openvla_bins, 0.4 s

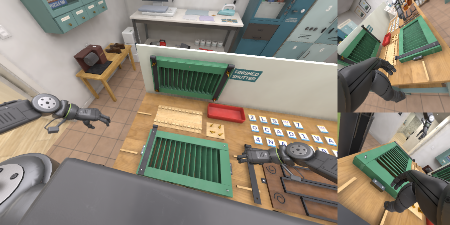R 379 244 556, -2 56 83, -98 -18 10, 40, tips 13 13 104, 20 65 105, 5 65 105, -8 34 55, -18 33 49. L -329 62 540, 0 57 82, -95 25 -18, 53, tips 13 -6 104, 20 -72 105, 6 -72 105, -8 -34 55, -18 -33 50. Base. Camera 689, 0 -58 -82

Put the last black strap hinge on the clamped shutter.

169 152 148 126 129 128 126 128 128 128 128 128 128 128 128 128 128 128 128 128 128 128 128 128 128 128 128 128 169 128 128 128 128 128 128 128 128 128 128 128 128 128 128 128 128 128 128
